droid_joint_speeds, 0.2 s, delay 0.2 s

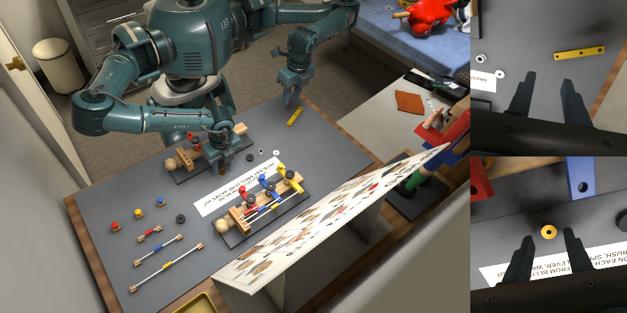R joints 108 38 -116 115 97 -71 73, 398 -137 910, 0 0 -100, -1 100 0, 38. L joints 98 47 -82 123 -78 99 -104, 362 162 1018, 1 1 -100, 1 100 1, 34. Torso joints 366. Base. Camera 857 -430 1699, -48 36 -80, 58 82 2

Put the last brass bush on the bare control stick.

[-0.06, -0.01, -0.03, -0.01, -0.07, 0.05, 0.01, 0.65, 0.00, 0.00, 0.00, 0.00, 0.00, 0.00, 0.00, 0.70, 0.000, 0.000, 0.000, 0.00]
